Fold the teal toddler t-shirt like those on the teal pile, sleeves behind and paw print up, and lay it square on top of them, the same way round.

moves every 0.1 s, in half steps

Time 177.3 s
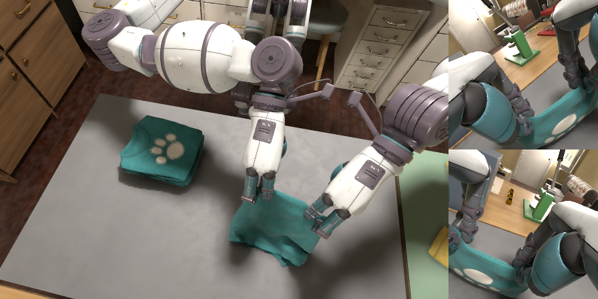C560 R520636304505596471462475411000t519550652i532566656m506574652e429620398 L545637291476596488556524579001t522451653i531432656m506426652e672594378

R491472490498500500500 L496472491496498501500m500505498
R492472494496498501500 L495474495
R495470495 L495470497498498500500
R493470498498498500500 L496468499498498500500
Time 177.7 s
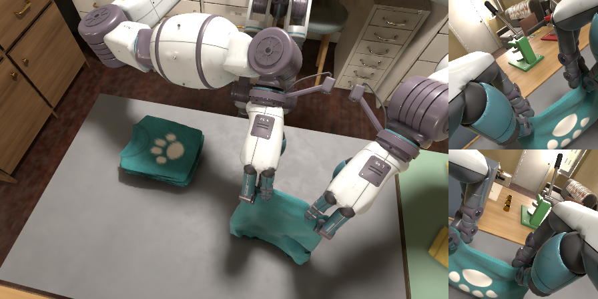C560 R519631302505595469463473411000t519550652i532566656m506574652e428617398 L544632290476596486555526579001t522451653i531432656m506427652e671592377

R492468500499498502500 L494468501496498501500
R490466502497496503500 L493468504496498501500
R490466502 L493466506498496500500e496482499
R488468501498494500500 L491466506498494500500e496476501
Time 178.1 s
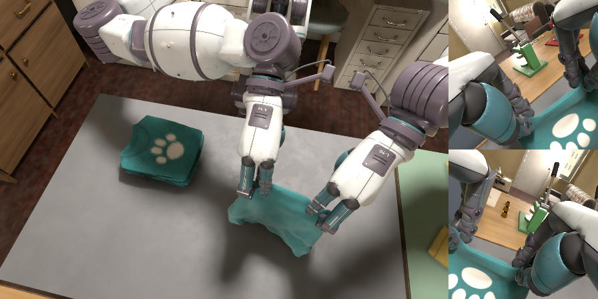C560 R517623302504594468465471411000t519550652i532566656m506574652e427614399 L543624290475595483553528580001t522451653i531432656m506427652e670589377

R487468499498494500500 L491466504498494500500
R487464499498494500500 L489466505498494500500
R486470501498494500500 L489474507498494500500
R484470502498494500500e488496509 L489474507498494500500
